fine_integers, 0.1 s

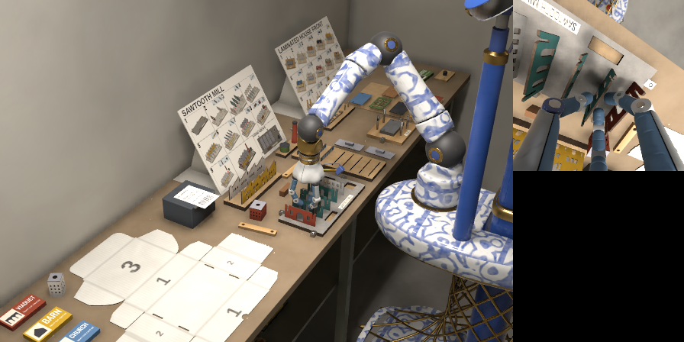R 380 239 43, 2 -2 -100, 0 100 -2, 20, tips 0 -18 147, 15 9 146, -15 9 147. Base. Camera -367 1712 1180, 45 -72 -53, -85 -53 -1
37995,23902,4267,54,31249,-325,1999,0,-1826,14696,1528,908,14646,-1545,916,14686,0,0,0

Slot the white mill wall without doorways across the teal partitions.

38418,23807,6029,670,31246,-331,2672,0,-2068,14638,1846,1054,14612,-1869,1072,14671,-5,-7,-1
